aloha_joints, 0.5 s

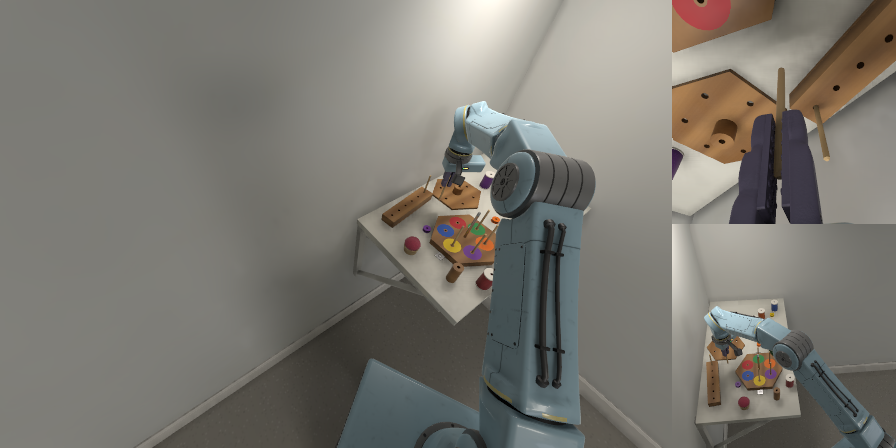R joints -12 52 9 56 -32 84 -29, 703 178 141, 1 1 -100, -42 91 0, 4. Torso joints 521. Base. Camera 10 219 655, 59 28 -76, 43 -90 0
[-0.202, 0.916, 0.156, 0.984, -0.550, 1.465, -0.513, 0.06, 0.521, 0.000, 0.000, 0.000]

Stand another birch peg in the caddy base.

[-0.055, 0.815, 0.201, 1.294, -0.501, 1.216, -0.485, 0.00, 0.521, 0.000, 0.000, 0.000]
